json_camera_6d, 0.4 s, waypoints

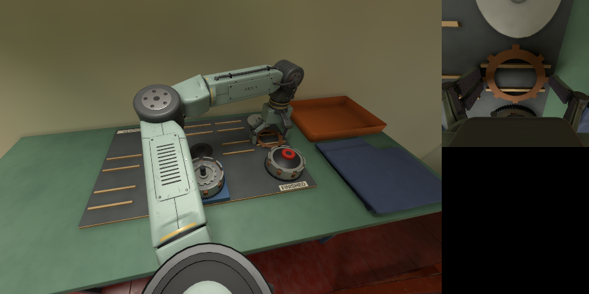R 188 -34 653, 0 70 71, 98 -13 13, 119. Base. Camera 1313, 0 -70 -71
{"arm": {"position": [0.188, -0.034, 0.653], "rotation": [-0.189, -0.701, 0.687, 0.982, -0.134, 0.133], "gripper": 0.119}, "base": [0.000, 0.000, 0.000]}

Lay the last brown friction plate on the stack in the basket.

{"arm": {"position": [0.188, -0.033, 0.653], "rotation": [-0.189, -0.701, 0.688, 0.982, -0.134, 0.133], "gripper": 0.109}, "base": [0.000, 0.000, 0.000]}
